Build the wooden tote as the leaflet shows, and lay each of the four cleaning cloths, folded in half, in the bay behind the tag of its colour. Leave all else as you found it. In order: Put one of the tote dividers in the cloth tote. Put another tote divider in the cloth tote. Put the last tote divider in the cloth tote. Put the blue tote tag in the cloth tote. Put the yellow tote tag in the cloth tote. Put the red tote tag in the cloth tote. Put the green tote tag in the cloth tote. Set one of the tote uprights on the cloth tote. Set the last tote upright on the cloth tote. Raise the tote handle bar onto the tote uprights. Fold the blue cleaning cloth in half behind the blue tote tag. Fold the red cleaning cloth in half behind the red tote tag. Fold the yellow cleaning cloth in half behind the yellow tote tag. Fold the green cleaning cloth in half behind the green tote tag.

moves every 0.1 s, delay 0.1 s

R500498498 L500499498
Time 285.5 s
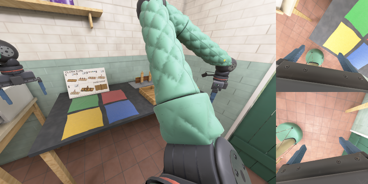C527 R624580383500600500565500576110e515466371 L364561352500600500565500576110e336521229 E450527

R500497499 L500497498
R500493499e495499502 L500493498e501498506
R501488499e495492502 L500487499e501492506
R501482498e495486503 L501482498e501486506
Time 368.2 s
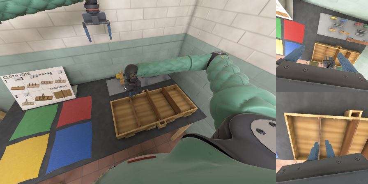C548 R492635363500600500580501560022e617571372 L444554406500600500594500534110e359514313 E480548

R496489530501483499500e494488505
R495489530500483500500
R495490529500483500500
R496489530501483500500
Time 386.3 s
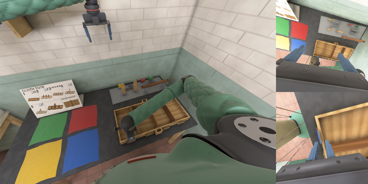C548 R485682308500600500468500595022e592610370 L444554406500600500594500534110e359514313 E480548

R488488544e507475509
R488489546e506476508
R488489546
R488489545
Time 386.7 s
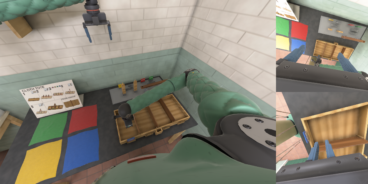C548 R481677325500600500467500594022e594600374 L444554406500600500594500534110e359514313 E480548

R488489545
R488488546500499500500
R487488546
R487489545e494485507
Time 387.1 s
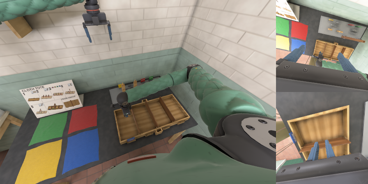C548 R476672344500600500467500594022e595593376 L444554406500600500594500534110e359514313 E480548

R488489544e492485507
R488489544501499500500
R488488545
R488489545
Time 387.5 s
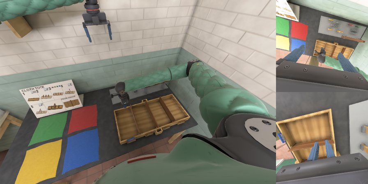C548 R471668366500600500466500594022e593585378 L444554406500600500594500534110e359514312 E480548

R488489545
R488489545e485492506
R487488545e483490507
R487489545500499500500
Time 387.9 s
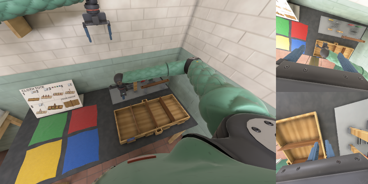C549 R467664385500600500466500594022e589581380 L444554405500600500594500534110e359514312 E480548

R487489546
R488491546
R487492545
R487494544e474498505
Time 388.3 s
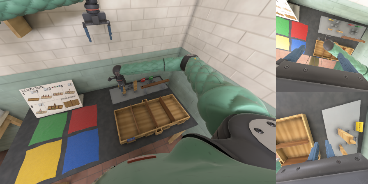C549 R462660402500600499465501594022e585579382 L444554405500600500594500534110e359513312 E480548

R488496545e471499505
R487497547e468500505
R487499546
R487498545
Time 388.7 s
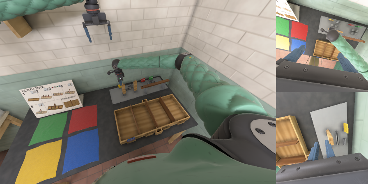C549 R458659421500600499465501594022e576578384 L444554405500600500594500534110e359514312 E480548

R487498545
R487498545e457504502
R487500544e454502501
R489504540
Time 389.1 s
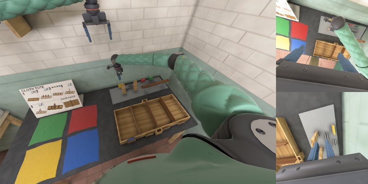C549 R453659440500600499465501594022e565578385 L444554405500600500594500534110e359513312 E480548

R491511533
R494523522
R496533512
R499543505
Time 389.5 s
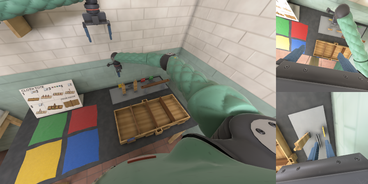C549 R449666456500600499465501594022e551582384 L445554405500600500594500534110e359513311 E480548

R500545501e470528489
R501550498e469531487
R500546498e467528487
R500543497501500500500
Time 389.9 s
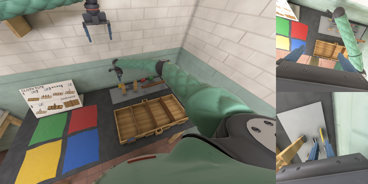C549 R448682457500600499465501594022e546590382 L445554405500600500594500534110e359513311 E480548

R500533498
R501523498
R500516498
R500507498
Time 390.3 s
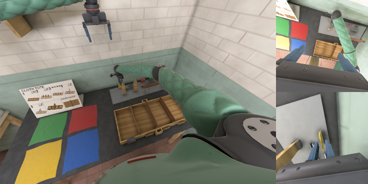C549 R449698456500600500465500594022e541597378 L445554405500600500594500534110e360513311 E480548

hold
hold
hold
R501498499500500500478
hold
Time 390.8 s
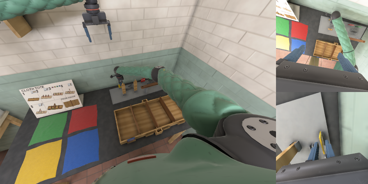C549 R449700456500600500465500594022e540599378 L445554405500600500594500534110e359513312 E480548

hold
hold
hold
hold
R500492499
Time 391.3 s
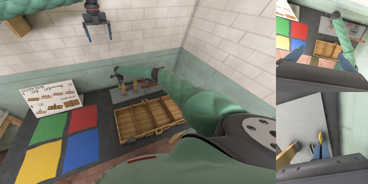C549 R449700456500600500465500594004e540599378 L445554405500600500594500534110e359513312 E480548

R500485499
R500476499
R501468498
R501458498e497483505
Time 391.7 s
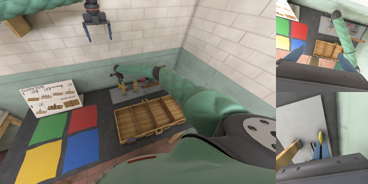C549 R449694456500600500465500594004e542597379 L445554405500600500594500534110e360513311 E480548

R502454496e499480506
R502451493e503480506
R503452489e506483505
R504451486e508482505
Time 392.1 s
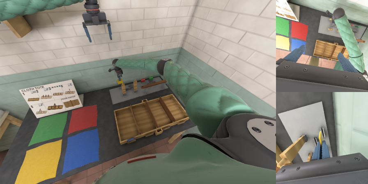C549 R449676455500600501465499594004e549587383 L445554405500600500594500534110e359513311 E480548

R505453485e508483504
R506453483e508483504
R507455483e508486503
R512463479e513488502
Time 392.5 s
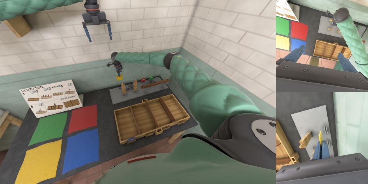C549 R451657449500600500465499594004e559577385 L445554405500600500594500534110e359513311 E480548

R517473474e520492500
R524485469500501500500e527498498
R529492466e529501497
R533498464499501500500e533502495
